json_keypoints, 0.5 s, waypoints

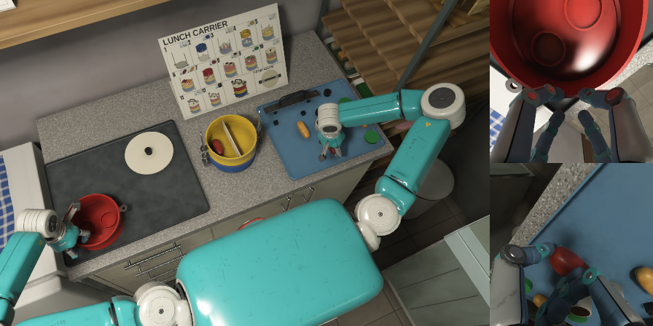R 355 -379 46, 0 -27 -96, 100 0 0, 59, tips 0 -35 123, -17 0 79, 0 38 124, 11 0 102. L 334 479 83, 1 -2 -100, 2 -100 2, 27, tips 0 20 123, 20 0 123, 0 -21 123, -21 0 123. Base. Camera -93 126 1156, 40 -17 -90, -38 -93 0
{"right": {"points": [354.8, -347.5, 161.8, 315.3, -379.4, 46.0, 394.7, -379.3, 46.2], "thumb": [0.0, -34.6, 122.8], "index": [-17.1, 0.0, 78.5], "middle": [0.0, 38.2, 123.9], "ring": [10.7, 0.0, 102.0]}, "left": {"points": [332.6, 481.6, 202.8, 334.2, 455.3, 83.3, 333.1, 502.6, 82.3], "thumb": [0.0, 20.3, 122.7], "index": [20.1, 0.0, 122.7], "middle": [0.0, -20.5, 122.7], "ring": [-20.6, 0.0, 122.8]}, "base": [0.0, 0.0, 0.000]}

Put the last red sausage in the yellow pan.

{"right": {"points": [367.6, -311.6, 298.5, 335.2, -343.6, 182.8, 400.1, -343.5, 182.8], "thumb": [0.0, -30.6, 121.9], "index": [-17.5, 0.0, 79.5], "middle": [0.0, 33.4, 123.2], "ring": [14.1, 0.0, 98.6]}, "left": {"points": [332.4, 481.7, 202.8, 334.1, 455.3, 83.3, 332.9, 502.7, 82.3], "thumb": [0.0, 20.1, 122.6], "index": [20.6, 0.0, 122.7], "middle": [0.0, -20.3, 122.6], "ring": [-20.8, 0.0, 122.8]}}
